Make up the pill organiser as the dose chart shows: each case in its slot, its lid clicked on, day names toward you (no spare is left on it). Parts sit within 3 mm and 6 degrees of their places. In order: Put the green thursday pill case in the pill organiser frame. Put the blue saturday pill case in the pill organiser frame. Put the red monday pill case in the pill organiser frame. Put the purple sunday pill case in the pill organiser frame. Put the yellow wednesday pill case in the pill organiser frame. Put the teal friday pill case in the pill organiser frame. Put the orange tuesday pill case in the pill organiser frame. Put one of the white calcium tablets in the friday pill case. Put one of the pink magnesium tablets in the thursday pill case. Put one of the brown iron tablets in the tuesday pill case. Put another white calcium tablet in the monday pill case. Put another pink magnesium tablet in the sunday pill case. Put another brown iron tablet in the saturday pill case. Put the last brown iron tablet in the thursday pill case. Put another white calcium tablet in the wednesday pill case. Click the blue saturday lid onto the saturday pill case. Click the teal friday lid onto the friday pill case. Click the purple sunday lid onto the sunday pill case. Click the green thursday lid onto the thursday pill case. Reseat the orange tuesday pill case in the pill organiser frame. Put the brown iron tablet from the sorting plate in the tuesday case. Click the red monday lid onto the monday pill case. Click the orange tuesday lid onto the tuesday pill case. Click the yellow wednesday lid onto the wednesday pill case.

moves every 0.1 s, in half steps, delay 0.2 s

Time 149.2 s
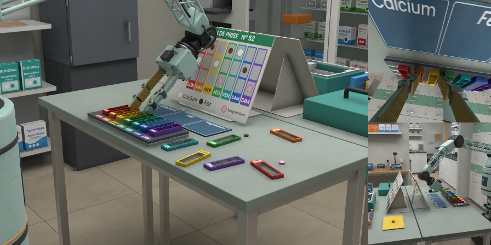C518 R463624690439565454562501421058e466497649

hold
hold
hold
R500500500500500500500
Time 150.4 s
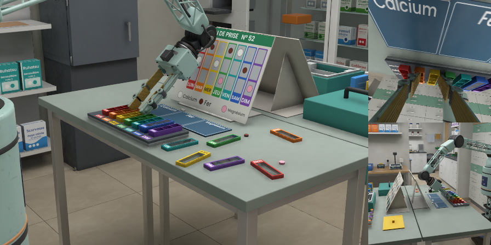C518 R463624690439565454562501421058e466496649

R500502500
R498506501
hold
hold
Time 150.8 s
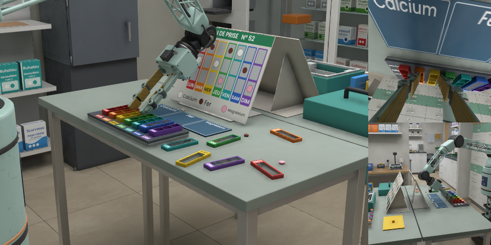C518 R463624690439565454561501421063e466497649

hold
R498504501
hold
R497502504
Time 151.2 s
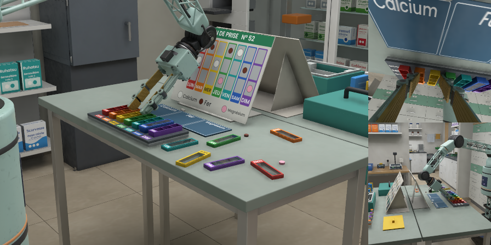C518 R463624691439565454561502421063e466497650

hold
R499502503499500498500
hold
hold
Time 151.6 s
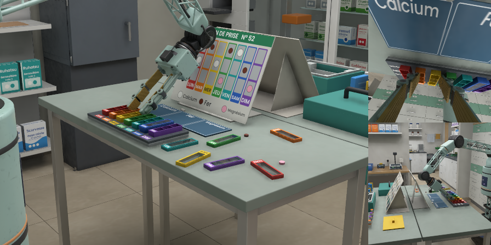C518 R462624691440565454562501421063e466497650

R500498500
R501490497
R501478497
R501470497501500497500
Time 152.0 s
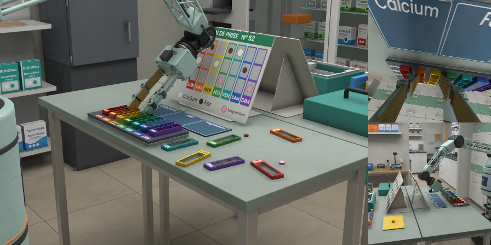C518 R462623691440565454562501421063e466496650

R500468491503500496500
R498472483504500496470
R499480476503500496500
R495488467501500497500
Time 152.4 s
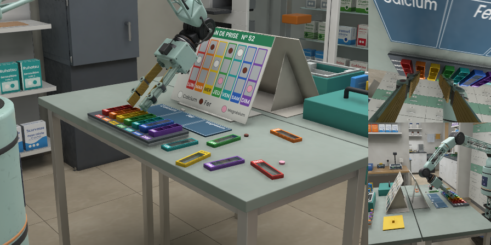C518 R462617689441567455561501421062e465486647

R489496452501500497500
R487498437502500495500
R489498443
R493500454500498496500
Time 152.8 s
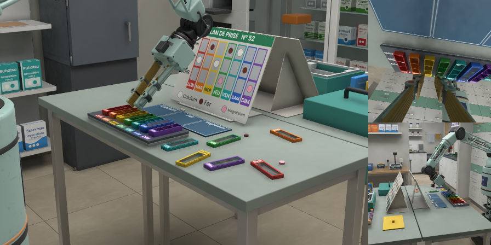C518 R460616679442569457561501421033e465475643

R496502469
R497500481499498498500
hold
hold
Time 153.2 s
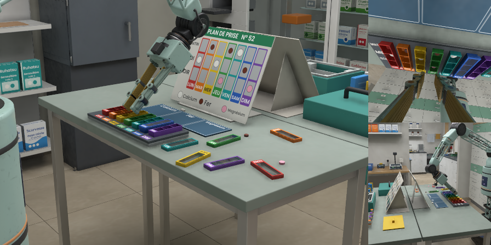C518 R459616671444571457561501421033e464468641

hold
R490512507
R485522514
R487526513
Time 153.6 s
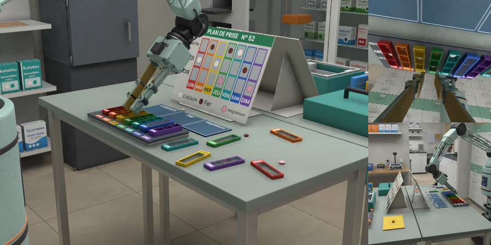C518 R458617672444571457561500421033e464469641

R493520508
R497518504
R499518503
R500514500
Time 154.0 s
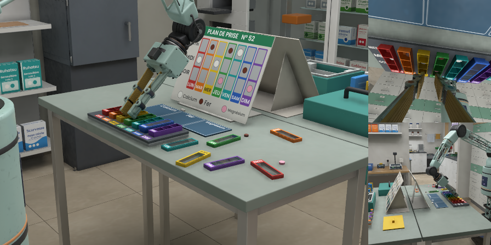C518 R456622674444570456562500421033e463474644

R500508500
hold
R503502501
R504502503
R504502503
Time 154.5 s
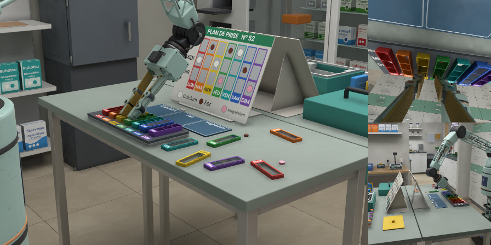C518 R456623674444570456561500421033e464475644

hold
hold
R503496501
R503490501
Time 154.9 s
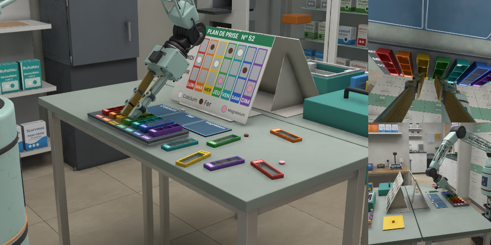C518 R457623674444570456561500421033e464475644

R500480500
R501474497
R507470487
R513474478
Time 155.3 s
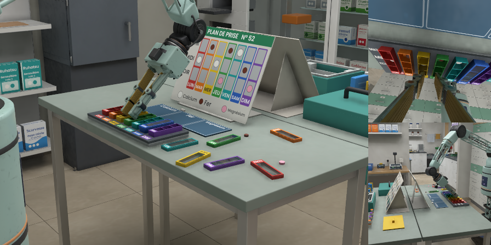C518 R457620674444571457561500421033e463472643

R510482484
R504494494
hold
hold
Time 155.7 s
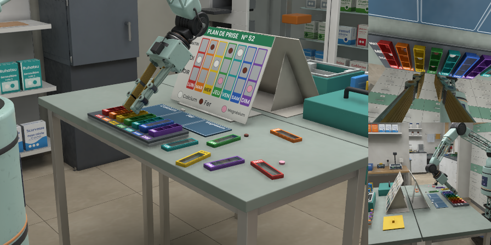C518 R459616671444571457561500421033e464468640

R524500508500500500540
R547500514500500500540
R563502518500500500540
R560502517500500500536
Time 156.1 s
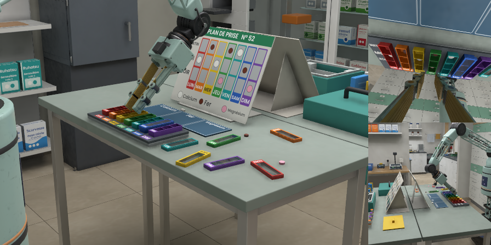C518 R464616673444571457561500421045e467471640

R544502512
R528502506
R511500504
hold
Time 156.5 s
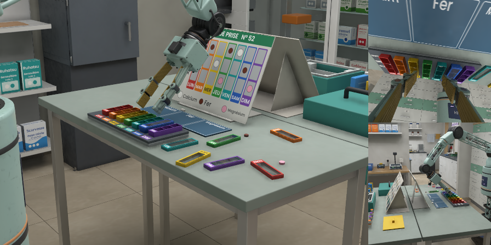C518 R474616675444571457561500421081e472477640

hold
hold
R496512509
R490522516
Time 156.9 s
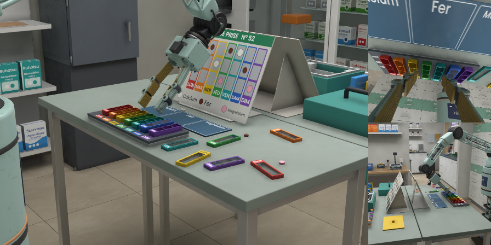C518 R474616675444571457561500421081e472477640

R489526514
R493522508
R497520504
R501518502
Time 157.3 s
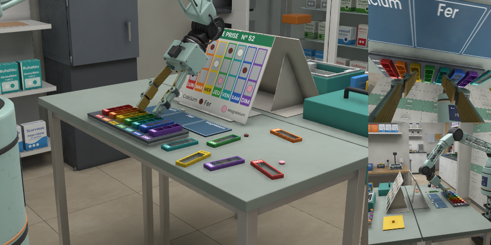C518 R472621678444571456562500421081e471482642

R500512500
R500508500
R500504500
R497504499
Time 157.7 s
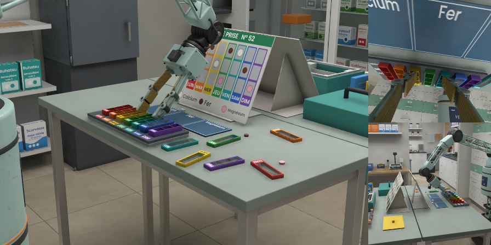C518 R472624678444571456561500421081e471484643

R496502500
R495502498
hold
hold
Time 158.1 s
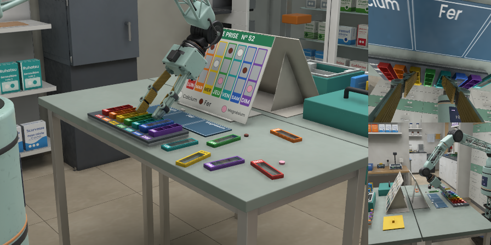C518 R471624678445571456562500421081e471483643

R500498500
R500490500
R500480500
R501474497
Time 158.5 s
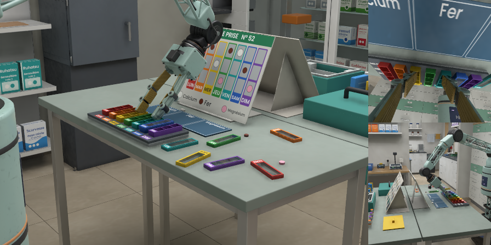C518 R471623678444571457561500421081e471483643

R510472488
R520472481
R515480486
hold
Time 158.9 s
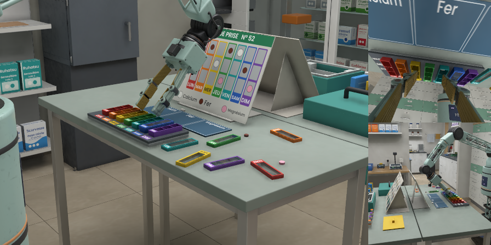C518 R473617676445571457561500421081e471477640

R498502501
hold
R502500495498500501461
R505496478
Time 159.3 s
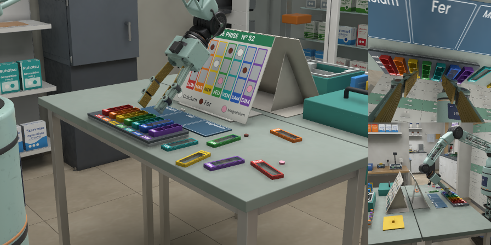C518 R474616675444571457561500421081e472477640

R511494454
R520496428
R526498409
R527500402
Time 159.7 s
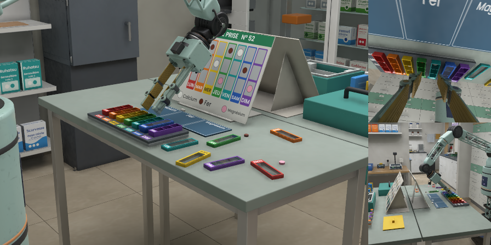C518 R476615666444571457561500421042e475472635

R526500404
R523500417
R520500432
R512500456
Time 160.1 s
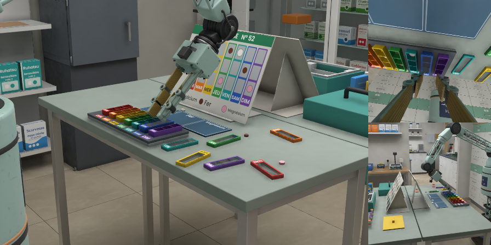C518 R482616646443571458560501420042e482464626

R505500475
hold
R501500497
hold
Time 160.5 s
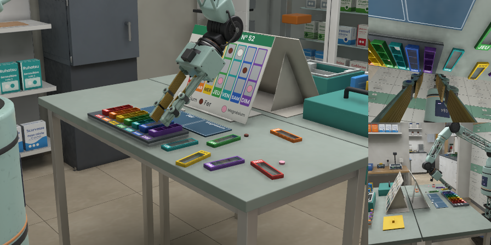C518 R483616639444571457561501421042e484462623

hold
R511512490
R520522481
R516526483
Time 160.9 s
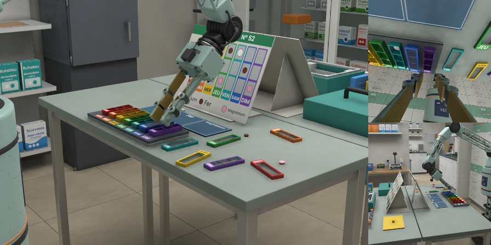C518 R484617638444571457561500421042e484462623

R507522492
R501518497
R502516499
R500512500
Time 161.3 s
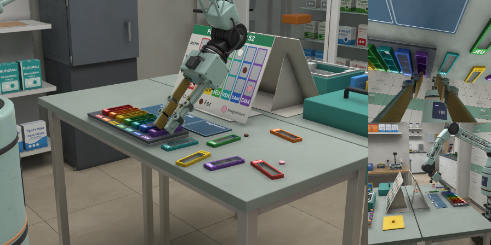C518 R487622636444570457561500421042e487466622

R500510500
R497504499
R496504500
R493502499
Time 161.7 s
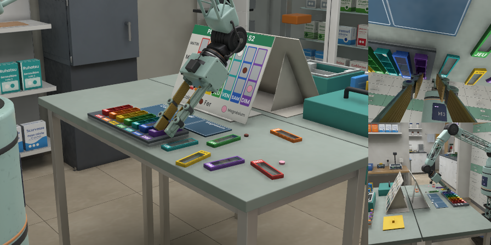C518 R486623636444570457561500421042e487468623

R493502499
hold
hold
R499498498
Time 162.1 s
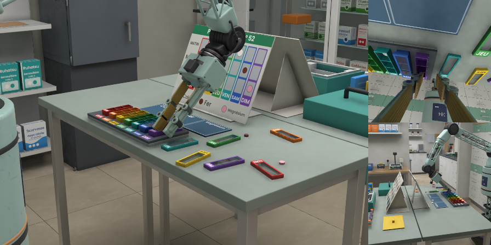C518 R485623636444571457561500421042e487467623

R499490498
R500480500
R499474503
R493470513
R488472521
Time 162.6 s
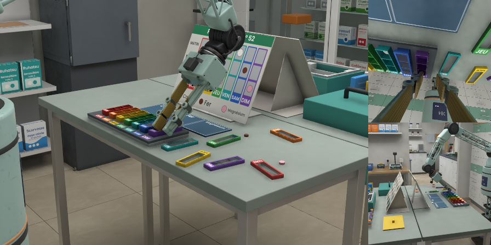C518 R485620636444571457561500421042e486464622

R491482518
hold
hold
hold
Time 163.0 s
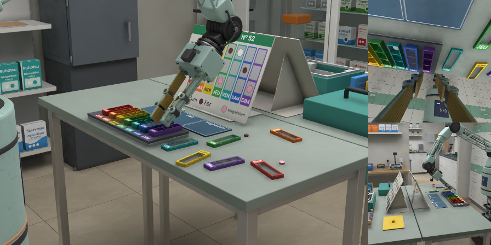C518 R484616639445571457561500421042e483461623

R504502496504486496540
R510502488510470488540
R514498484518454482540
R521498480525440479540
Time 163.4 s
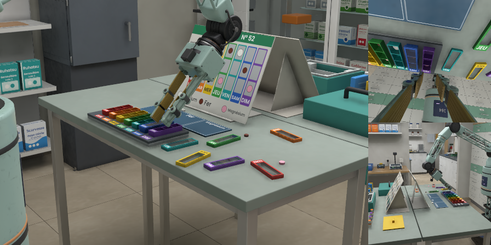C518 R484616638448573455566500425042e480459624

R522498480528434479540
R521498480530434480540
R521498480532434484536
R521496480532434488500
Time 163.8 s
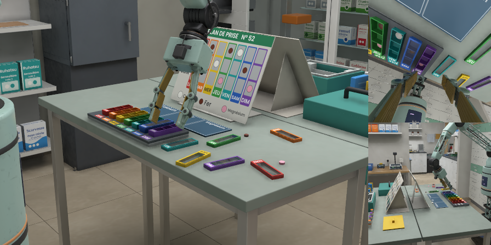C518 R489617634478586454591502460095e467442622

R521500483533434495500
R518504482533436499500
R516508483532442502500
R512510487530448505500
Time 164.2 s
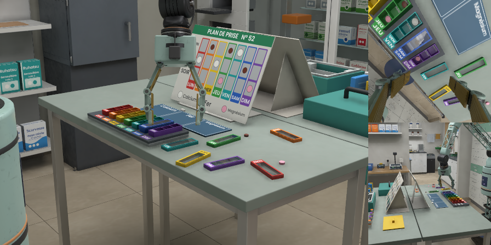C518 R493617630501596472600501508124e462427613

R509512491523456506500
R506512495517466507500
R505512497515474508500
R503510496513478507500
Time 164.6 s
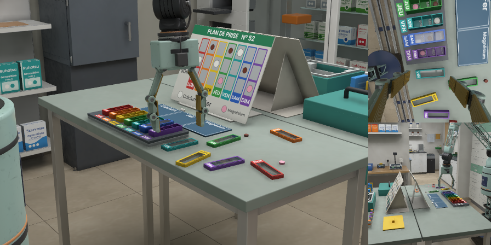C518 R495619627504600492590500544124e467424605

R501506497509484504500
R500504500504490504500
R500502500
hold
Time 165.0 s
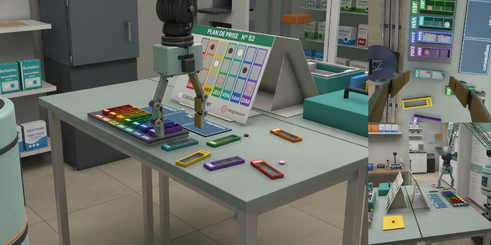C518 R496621627501600500582500558124e471424602

hold
R500518500
R502534499
R502544499
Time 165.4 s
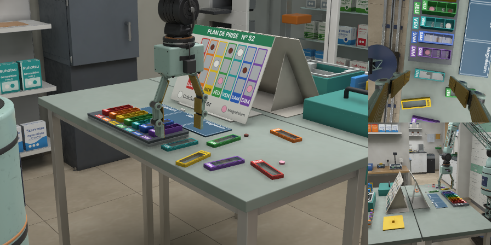C518 R496622627500600500581500558124e472425602

R500540500
R500526500
R500512500
hold
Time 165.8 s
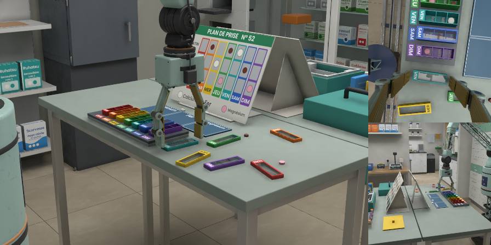C518 R496631627499600500581501558124e476432606

R500502500502500499476
hold
hold
hold
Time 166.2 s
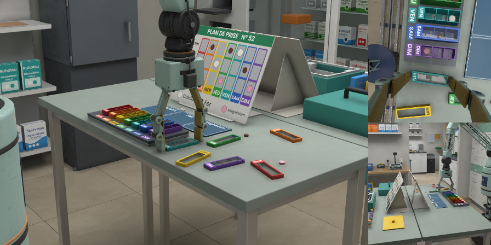C518 R496631627500600500581500558124e476432606

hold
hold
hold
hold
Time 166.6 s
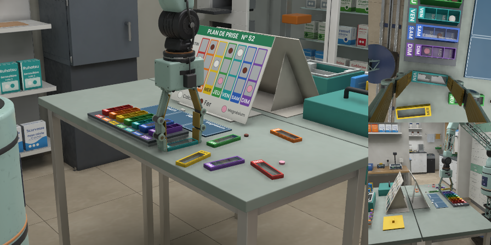C518 R496631627500600500581500558109e476432606

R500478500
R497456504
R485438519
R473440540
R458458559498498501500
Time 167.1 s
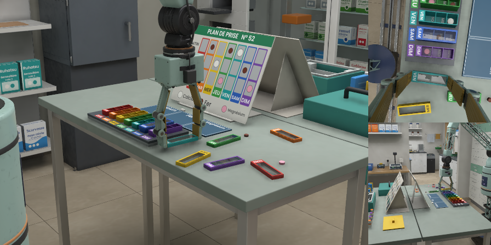C518 R495625628500600501581499558110e471425603

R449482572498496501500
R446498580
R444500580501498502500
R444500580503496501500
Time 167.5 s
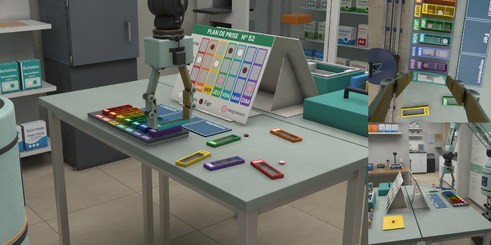C518 R486617641500600499581500559110e459423611

R446504576
R455510563504498503500
R467514546
R482514527
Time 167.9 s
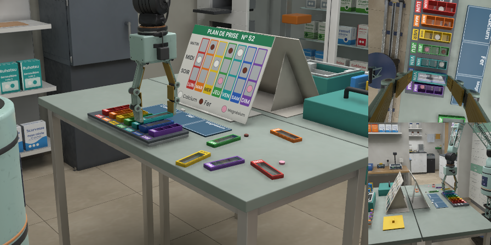C518 R474618657501600499580500561109e449425620

R492512511
hold
hold
hold
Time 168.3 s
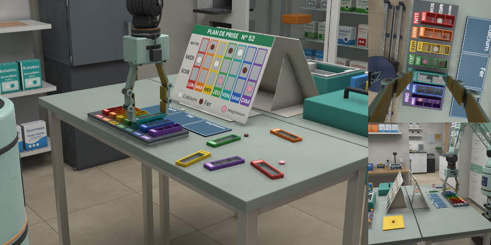C518 R471621662500600500579500561109e448427623

hold
R500502500
hold
R500500500
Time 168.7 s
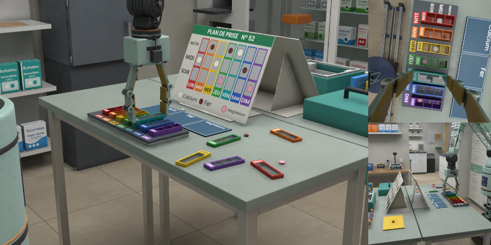C518 R471621662500600500579500561109e448427622

R500502500
R500508500
R500512500
R500510500
R500510500
